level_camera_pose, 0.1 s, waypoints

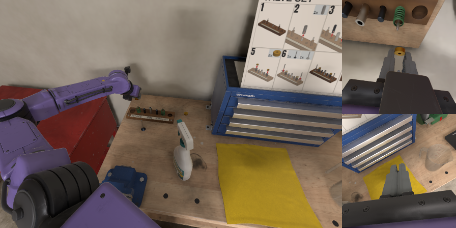R 422 274 129, 38 64 67, 87 1 -50, 4. L -181 557 630, 14 83 54, -97 0 25, 20. Base. Head 35 48. Camera 1546, 0 74 67, 100 0 0
R605568282538564567587501450004 L455639407514583554403500525020 B500500500 E500500

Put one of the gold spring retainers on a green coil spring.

R605568282538564566586501449004 L455641400514583554403500526015 E499500
